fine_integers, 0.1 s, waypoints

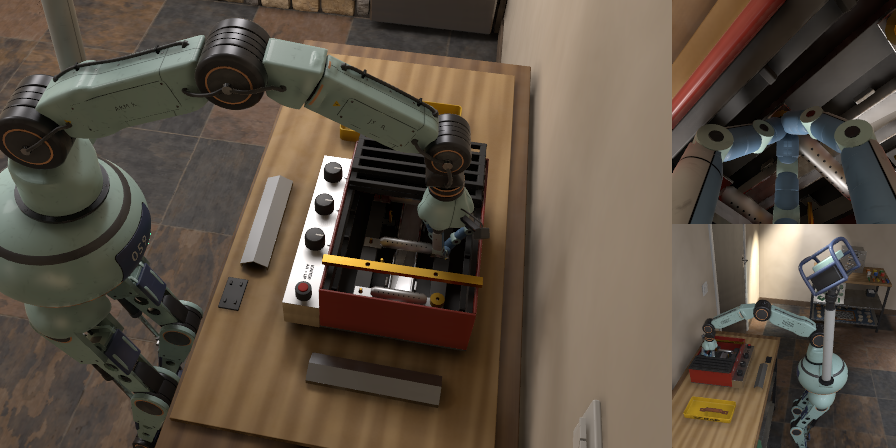R 675 53 927, 10 0 -100, -95 -29 -9, 0, tips 0 -6 144, 11 0 144, -4 6 143. Base. Camera 634 -758 1954, -12 62 -77, 98 20 0
67463,5302,92722,-24737,18402,-1265,10,0,-621,14382,1086,-6,14351,-391,589,14304,0,0,0

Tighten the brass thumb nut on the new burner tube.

67351,5548,91334,-24841,18376,-1062,58,0,-743,14553,786,195,14451,-682,395,14469,-31,-36,2
